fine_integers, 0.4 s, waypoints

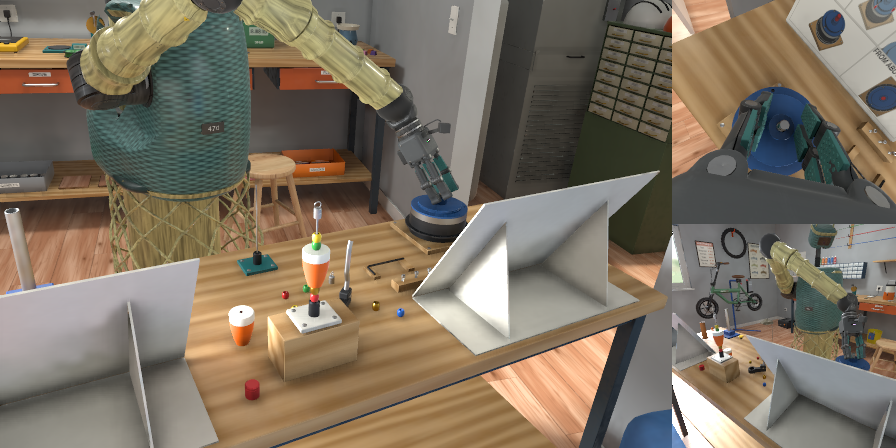R 668 355 116, 53 28 -80, 47 -88 0, 41. Camera 1502 -578 613, -72 54 -44, 58 81 5
66811,35478,11596,-27591,-6869,-9280,4106

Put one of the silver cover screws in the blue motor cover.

66838,35389,16421,-27595,-6870,-9277,4106
